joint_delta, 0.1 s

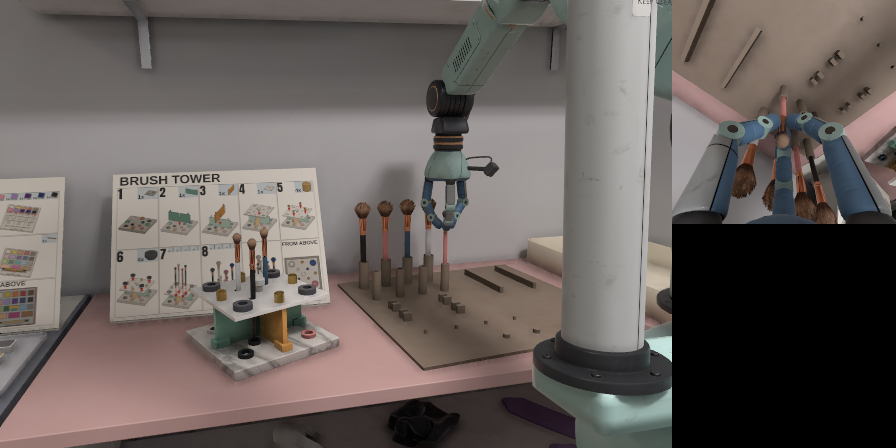R joints -2 45 75 0 55 -105, 606 27 155, 0 1 -100, -29 96 1, 9, tips 0 -13 147, 10 6 147, -11 6 147. Torso joints 313. Base. Camera -365 461 369, 96 -20 -20, -21 -98 -2

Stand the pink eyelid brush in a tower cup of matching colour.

R500500500500500500491t500505500i495497500m504498500 B500500500
